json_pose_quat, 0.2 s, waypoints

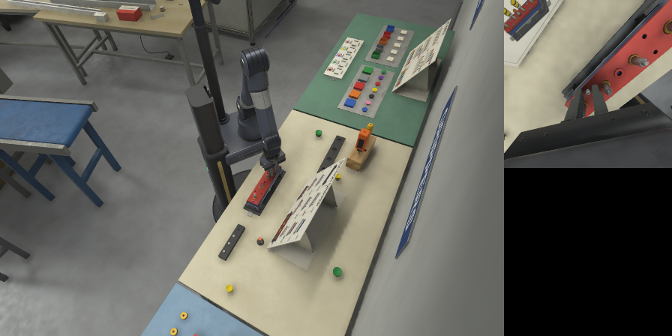R 46 -272 84, 0 -1 -100, -99 -13 0, 19. Base. Camera -299 -1101 1356, 17 57 -81, 92 -39 -9
{"arm": {"position": [0.046, -0.272, 0.084], "rotation": [0.002, 0.750, -0.661, 0.004], "gripper": 0.019}, "base": [0.000, 0.000, 0.000]}

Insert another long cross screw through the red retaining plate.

{"arm": {"position": [0.046, -0.272, 0.105]}}
